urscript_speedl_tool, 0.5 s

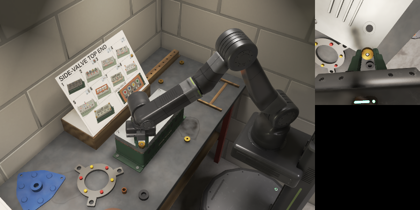R -59 995 757, 0 100 0, 100 0 6, 27. Base. Camera 1149, 0 71 70, 100 0 0

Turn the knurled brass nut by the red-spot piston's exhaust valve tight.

speedl(in_tool([0.000, 0.000, 0.001, 0.00, 0.00, 1.99]), a=5)
rq_move(255)
set_base([0.000, 0.000, 0.000])
